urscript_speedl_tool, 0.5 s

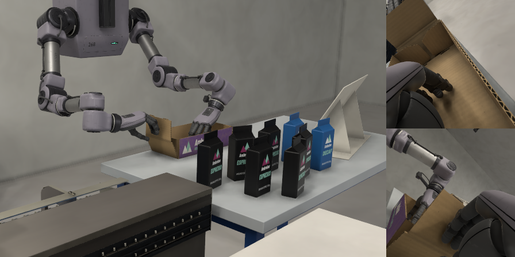R -142 470 1783, 59 73 35, 63 -69 36, 18, tips 15 30 124, 22 63 125, 5 63 125, -12 64 122, -32 64 110. L 42 539 1961, -5 100 1, 67 3 74, 96, tips 15 8 123, 26 -105 124, 5 -107 125, -16 -106 122, -40 -102 103. Base. Camera 1354, 1 24 97, 100 -3 0

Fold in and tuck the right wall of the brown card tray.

speedl(in_tool([0.020, 0.074, 0.062, 0.07, 0.09, -0.21]), a=5) # right
rq_move(205) # right
set_thumb([0.000, 0.000, 0.000]) # right
set_index([0.000, 0.000, 0.000]) # right
set_middle([0.000, 0.000, 0.000]) # right
set_ring([0.000, 0.000, 0.000]) # right
set_little([0.000, 0.000, 0.000]) # right
speedl(in_tool([0.000, 0.000, 0.000, 0.00, 0.00, 0.00]), a=5) # left
rq_move(30) # left
set_thumb([0.000, 0.000, 0.000]) # left
set_index([0.000, 0.000, 0.000]) # left
set_middle([0.000, 0.000, 0.002]) # left
set_ring([0.000, 0.000, 0.000]) # left
set_little([0.000, 0.000, 0.000]) # left
set_base([0.000, 0.000, 0.000])
